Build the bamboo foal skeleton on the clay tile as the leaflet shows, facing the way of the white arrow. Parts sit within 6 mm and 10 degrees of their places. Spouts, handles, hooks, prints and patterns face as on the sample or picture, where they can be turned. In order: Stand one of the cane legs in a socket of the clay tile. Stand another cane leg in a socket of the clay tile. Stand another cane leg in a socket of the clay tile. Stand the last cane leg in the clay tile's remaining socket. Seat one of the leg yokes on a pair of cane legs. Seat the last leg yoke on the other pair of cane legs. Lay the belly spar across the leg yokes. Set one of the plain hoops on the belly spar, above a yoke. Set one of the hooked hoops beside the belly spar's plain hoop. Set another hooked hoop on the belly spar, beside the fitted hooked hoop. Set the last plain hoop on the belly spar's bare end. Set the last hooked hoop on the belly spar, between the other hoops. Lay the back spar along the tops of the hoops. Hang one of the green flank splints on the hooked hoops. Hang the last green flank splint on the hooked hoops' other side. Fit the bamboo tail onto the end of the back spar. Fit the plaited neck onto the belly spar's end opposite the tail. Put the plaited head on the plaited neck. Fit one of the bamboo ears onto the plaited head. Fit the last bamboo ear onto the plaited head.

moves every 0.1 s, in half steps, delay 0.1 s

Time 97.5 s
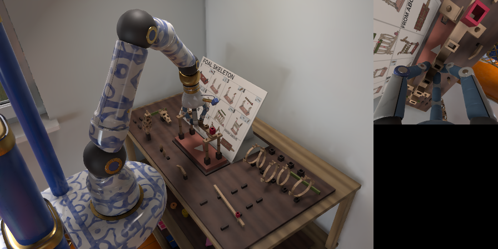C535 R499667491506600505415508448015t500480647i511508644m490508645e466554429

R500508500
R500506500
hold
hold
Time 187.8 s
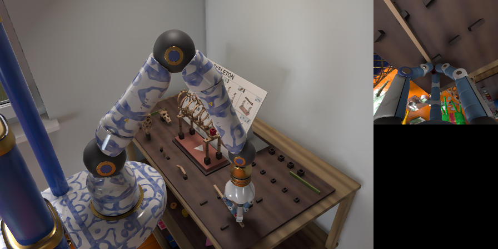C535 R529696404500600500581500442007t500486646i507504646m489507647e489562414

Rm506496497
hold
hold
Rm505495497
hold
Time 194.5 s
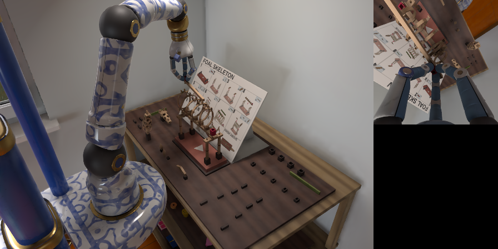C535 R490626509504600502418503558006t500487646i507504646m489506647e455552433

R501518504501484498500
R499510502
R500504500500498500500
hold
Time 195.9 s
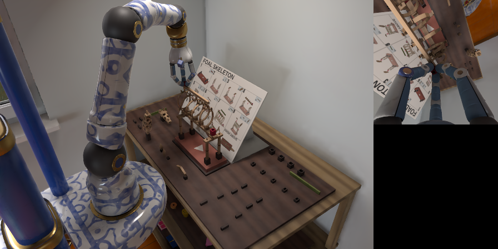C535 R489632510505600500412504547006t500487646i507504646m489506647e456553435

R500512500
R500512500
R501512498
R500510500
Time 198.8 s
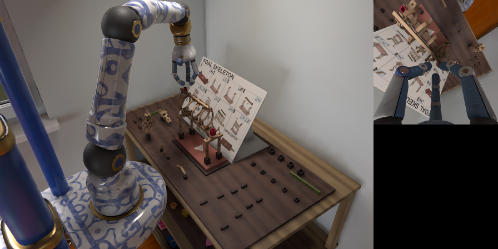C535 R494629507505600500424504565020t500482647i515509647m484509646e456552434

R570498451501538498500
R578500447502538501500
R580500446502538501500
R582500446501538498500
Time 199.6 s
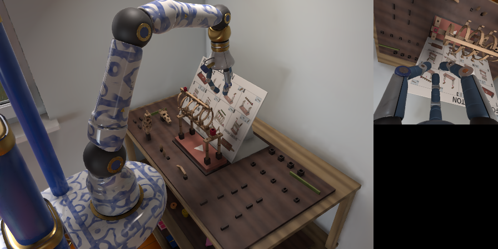C535 R526629484505600499470502595020t500481647i515509647m484509646e464553429

R580506446501536498500
R580512446503536499500
R582528446503536499500
R579546447501536498500
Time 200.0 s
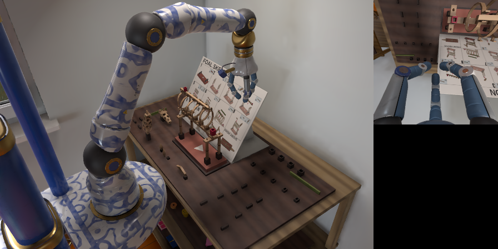C535 R544631473505600499496501600020t500481647i515509647m484509646e471556428

R576562451501536498500
R572570451501532496500
R569574455501530496500e547536511
R569576455503532499500e551544512
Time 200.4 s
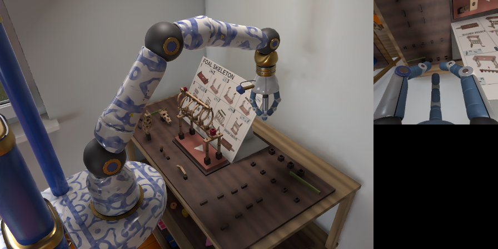C535 R560644462506600498521500598020t500481647i515509647m484509646e482562430

R568574456503532499500e553548506
R569576453501530498500
R569574455501530496500
R568576456501530496500
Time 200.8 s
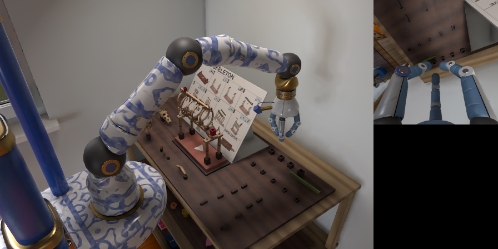C535 R574660452505600498543500590020t500481647i515509647m484509646e494573431

R569576455501532496500
R566578456503532499500
R561582460503534499500
R553582466503536497500
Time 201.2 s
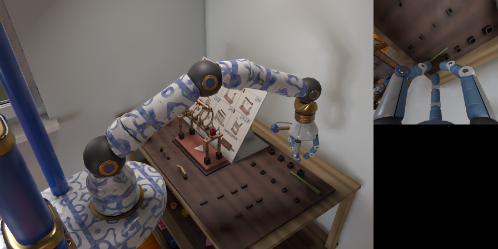C535 R588677442505600498563498578020t500481647i515509647m484509646e506588429

R541574475501536496500
R531558482501534496500
R517536493503524497500
R508518496501514498500
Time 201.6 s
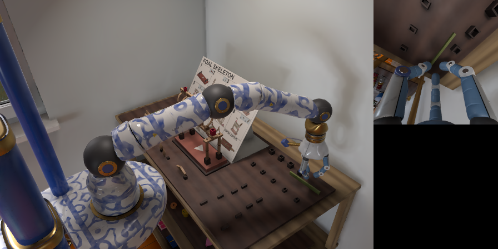C535 R596692437506600497580497559020t500481647i515509647m484509646e514605427

R503506497501506498500
hold
hold
hold
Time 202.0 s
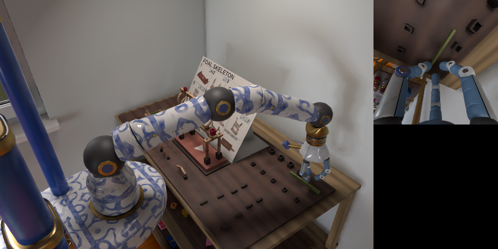C535 R597693437507600498583496556020t500481647i515509647m484509646e515607426

hold
R500512500
R502524501499502502500
R503538499
R505544497t500503500i497499500m502499500
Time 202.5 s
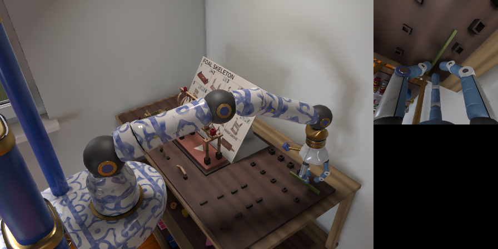C535 R597695437506600497583496555020t500481647i515509647m484509646e515609426

R503536499502500501500t500505500i495497500m504498500
R502522501t500505500
R500508500t500505500i495497500m504498500
R500502500t500505500i495497500m504498500
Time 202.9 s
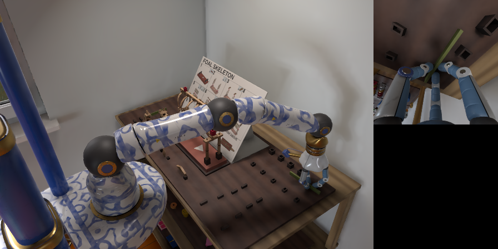C535 R597703436505600498583497555012t500486647i511506647m487507646e517615426

Rt500501500i495497500m504498500
Ri499499499m505497500
Rm505497500
Rm505497500
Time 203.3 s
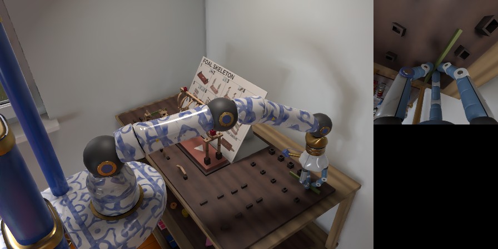C535 R597703437506600498583496555007t500486647i509505648m491506647e517615426

Rt500503499i497498499m502498499
Rt500506497i492495496m505496496
Rt500509496i490494495m507494494
R500500500
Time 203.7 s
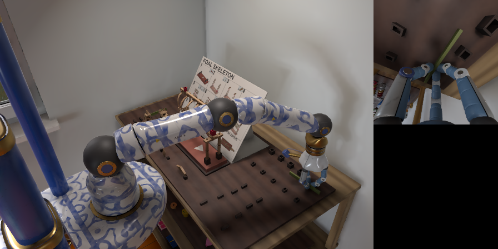C535 R597703436505600498583496555004t500487647i507505646m494505647e517615426

Rt500508497i493495496
hold
Ri494494496
hold
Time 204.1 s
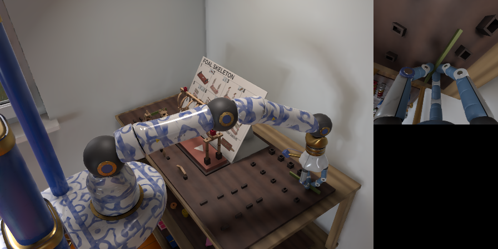C535 R597703436506600498583496555003t500488647i507505646m494505646e517615426

hold
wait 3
Rt500508496i495494496m506493495
hold
hold
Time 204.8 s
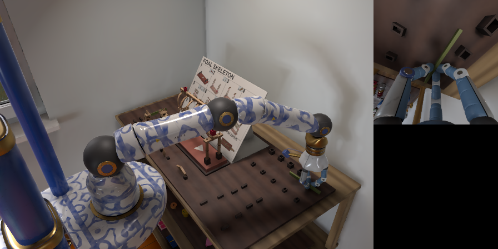C535 R597703437506600498583496555003t500487647i507504646m494505646e517615426

hold
R500494500
R500486500
R500466500
R497444501
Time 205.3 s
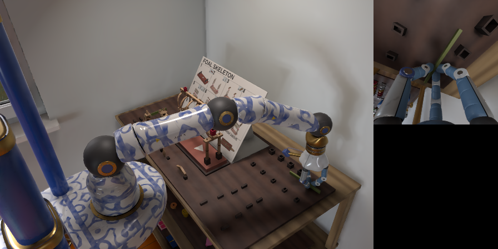C535 R597702437506600498583496555003t500487647i507504646m494504646e517614426

R489422507
R478410516499500502500
R460408527497500503500i496494497m505493496
R444410539497502503500
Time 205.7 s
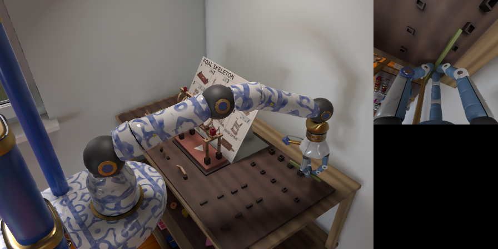C535 R595687438506600498583496555003t500487647i507504646m494504646e514603427

R434416549496502505500
R431420552498502508500
R429424551498502508500
R427424551496502507500
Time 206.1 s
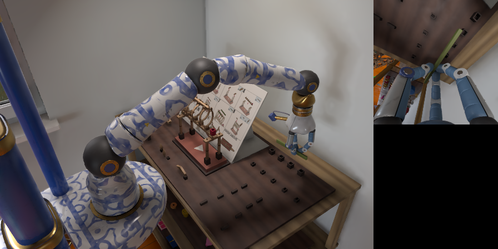C535 R583669448503600496584500555003t500487647i507504646m494504646e503586432

R429424551496500507500
R429424553496500507500
R426428554496502507500
R422436555496502507500
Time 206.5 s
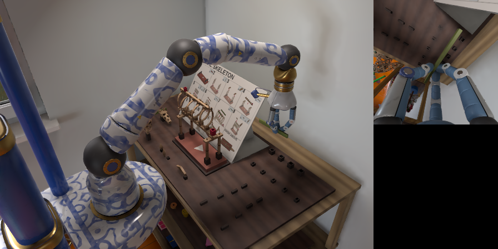C535 R568653459499600493584504554003t500487647i507504646m494504646e492574436

R418450562495502509500e452474525
R413468565495502509500e454480527
R409484568495502509500e456484526
R409494568497502510500
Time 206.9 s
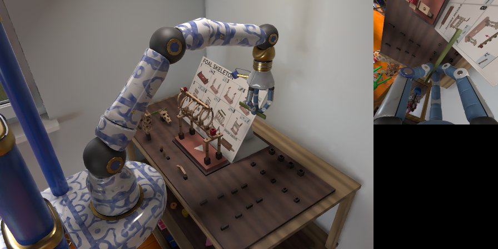C535 R551642471494599490584510553003t500487647i507504646m494504646e481568441

R409498568497502510500
R409500568495500509500t500509496i497494498m504493497
R412500567496500507500
R414502565496502507500
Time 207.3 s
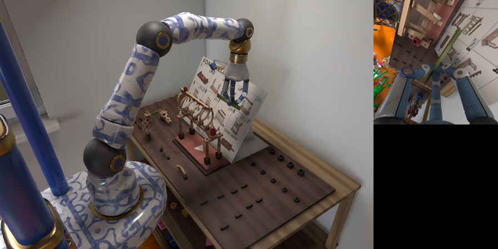C535 R531641486489599487584516552003t500487647i507504646m494504646e473565445

R424512556498502506500
R437522545498500506500
R461522530499500504500
R483518515
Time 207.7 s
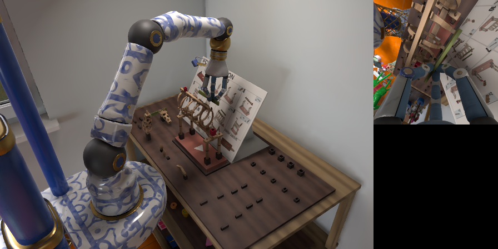C535 R515644497485598485584521551003t500487647i507504647m494504646e467566450

R494512505
hold
hold
hold
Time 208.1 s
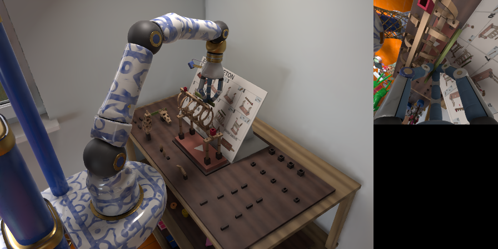C535 R512646499484598485584521550003t500487647i507504647m494504646e467566451

hold
R500500500
R500502500
R500506500
R500508500
R500510500502500501500
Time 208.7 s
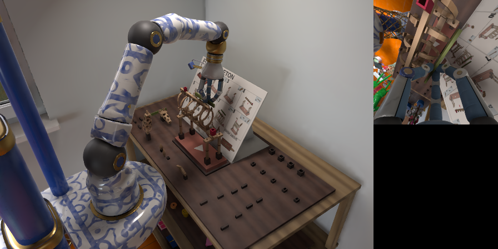C535 R512647499484598485584522550003t500487647i507504647m494504646e467567451

R500510500
R500510500
R498510499
R498510499
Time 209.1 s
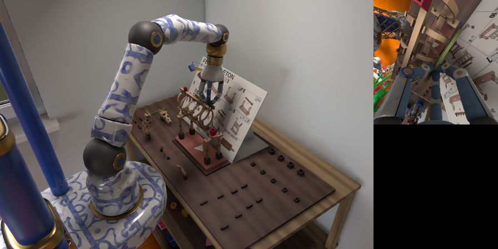C535 R512650500484598485584521551003t500487647i507504647m494504646e467567451

R500510500
R502510501
R500508500
R501506498
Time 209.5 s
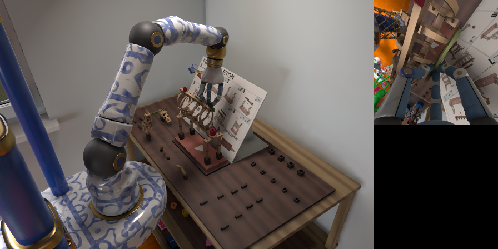C535 R512652500484598485584521551003t500487647i507504647m494504646e468567452

hold
R500502500
hold
hold
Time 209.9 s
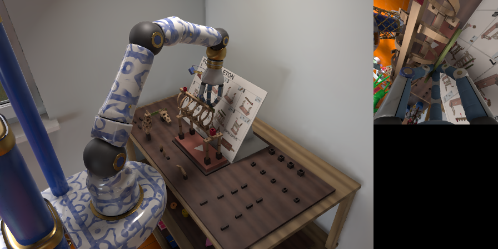C535 R512653499484598486584521551003t500487647i507504646m494504646e468567452

hold
Rt500505498i498497499m502496499
R500498500t500501500i499500500m501500500
Rt500499500i501500500m499500500
R500498500t500498500i502501500m498501500
Rt500498499i503501499m498501499
Rt500498499m497501499
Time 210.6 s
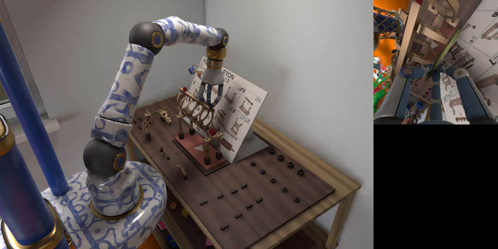C535 R512652499484598486584521551006t500485648i508505647m492505647e468567452

Rt500496499i506503500m493503500
hold
Rt500499500
Rt500502500
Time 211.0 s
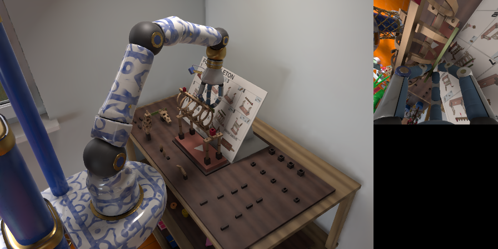C535 R512652499484598486584521551016t500481647i513507646m487508647e468567452

R500496500
R502492501
R503476503
R507458504
